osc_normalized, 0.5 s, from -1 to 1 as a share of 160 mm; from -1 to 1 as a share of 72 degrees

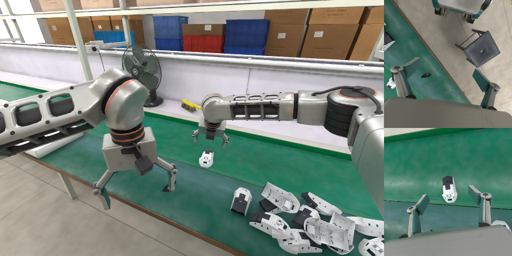R 765 -340 131, 47 -20 -86, -52 -85 -9, 114. L 494 -17 213, 0 0 -100, 0 100 0, 144. Camera 167 -32 582, 82 -30 -49, -35 -94 0

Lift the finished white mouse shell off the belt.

[0.120, -0.001, -0.395, -0.054, 0.018, -0.045, -0.12, 0.000, 0.000, 0.000, 0.000, 0.000, 0.000, -1.00]
